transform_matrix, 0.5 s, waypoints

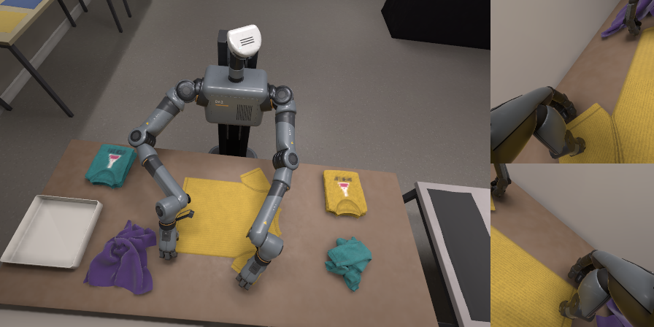R 704 -210 28, 1 0 -100, 100 -3 1, 45, tips 17 16 124, 26 77 125, 6 79 124, -15 79 121. L 790 101 25, 0 -2 -100, -83 56 -1, 45, tips 17 -16 123, 26 -78 125, 6 -78 125, -15 -78 121. Base. Camera 872 21 1085, -49 5 -87, -4 100 7
right matrix: 0.035 0.999 0.007 0.704 0.999 -0.035 0.001 -0.210 0.002 0.007 -1.000 0.028; gripper: 0.045; thumb: 0.017 0.016 0.124; index: 0.026 0.077 0.125; middle: 0.006 0.079 0.124; ring: -0.015 0.079 0.121
left matrix: -0.557 -0.830 -0.004 0.790 -0.830 0.557 -0.021 0.101 0.020 -0.009 -1.000 0.025; gripper: 0.045; thumb: 0.017 -0.016 0.123; index: 0.026 -0.078 0.125; middle: 0.006 -0.078 0.125; ring: -0.015 -0.078 0.121
base: 0.000 0.000 0.000

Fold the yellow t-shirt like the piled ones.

right matrix: 0.035 0.999 0.008 0.704 0.999 -0.035 0.001 -0.210 0.002 0.008 -1.000 0.016; index: 0.027 0.077 0.125; middle: 0.006 0.078 0.124; ring: -0.016 0.079 0.121
left matrix: -0.558 -0.830 -0.005 0.790 -0.830 0.558 -0.021 0.102 0.020 -0.008 -1.000 0.015; gripper: 0.046; thumb: 0.017 -0.015 0.124; index: 0.026 -0.078 0.124; ring: -0.016 -0.078 0.121
